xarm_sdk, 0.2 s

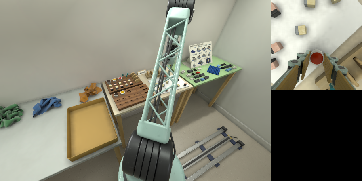R 135 -925 50, 0 0 -100, 99 -14 0, 38. Base. Camera 15 134 738, 31 -68 -67, -91 -41 0
arm.set_servo_cartesian([134.6, -924.6, 50.5, 180.0, 0.0, 82.1])
arm.set_gripper_position(181)
base.move(0.0, 0.0, 0.0)

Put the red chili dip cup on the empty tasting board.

arm.set_servo_cartesian([135.1, -923.3, 60.5, 180.0, 0.0, 82.1])
arm.set_gripper_position(180)
base.move(-0.1, 0.0, 0.0)
